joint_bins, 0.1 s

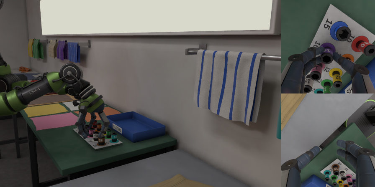R joints 22 -14 129 -12 -77 -164, 388 -372 133, 0 0 -100, -77 64 0, 38, tips 0 -28 145, 12 27 146, -12 27 146. L joints -40 11 87 -36 -80 -114, 491 -44 42, 0 0 -100, 91 42 0, 15, tips 0 16 145, 12 -16 146, -12 -15 146. Torso joints 717. Base. Camera 41 -1241 487, 53 82 -21, 84 -54 0

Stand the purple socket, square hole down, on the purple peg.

128 128 128 128 128 128 78 128 128 128 128 128 128 128 128 128 128 128 128 128 128 128 1 128 132 130 128 125 129 128 125 129 128 128 128 128
